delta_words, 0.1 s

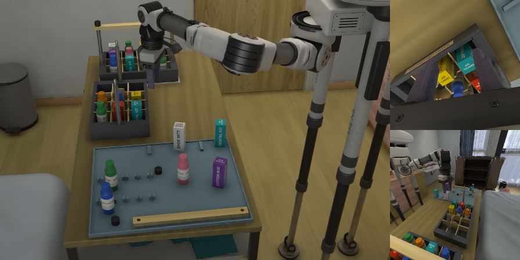R -128 772 1361, -1 100 0, -25 0 -97, 46. Base. Camera 959, 0 58 82, 100 0 0

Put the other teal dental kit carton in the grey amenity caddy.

R right 50 up 4 near 24 ccw 4 tipright 1 B500500500
